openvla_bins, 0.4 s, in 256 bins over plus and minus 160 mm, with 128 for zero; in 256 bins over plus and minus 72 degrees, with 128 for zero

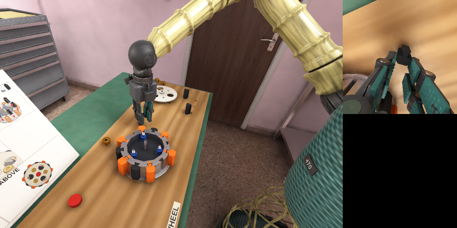R -108 8 629, -10 79 60, 81 -28 51, 22. Camera 463, 10 -79 -60

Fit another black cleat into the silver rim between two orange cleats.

144 103 80 129 126 126 0
